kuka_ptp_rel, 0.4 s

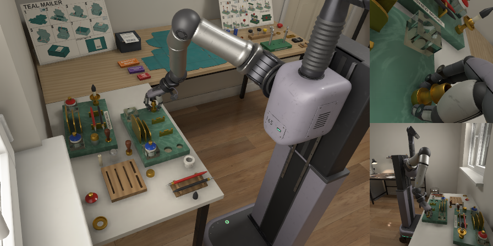R joints 123 28 -46 114 -44 43 39, 326 -482 37, 0 0 -100, 85 -52 0, 18, tips 12 23 105, 20 54 106, 4 54 105, -8 36 47. Torso joints 750. Base. Camera 686 493 854, -35 -67 -65, -90 42 6

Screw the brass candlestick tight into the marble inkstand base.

PTP_REL {A1 -6.90, A2 -15.80, A3 4.14, A4 -2.15, A5 42.82, A6 -27.89, A7 15.38}
GRIP(2.9)
SET_thumb({thumb_x 1.7, thumb_y -0.4, thumb_z 0.2})
SET_middle({middle_x -0.1, middle_y -1.0, middle_z -0.6})
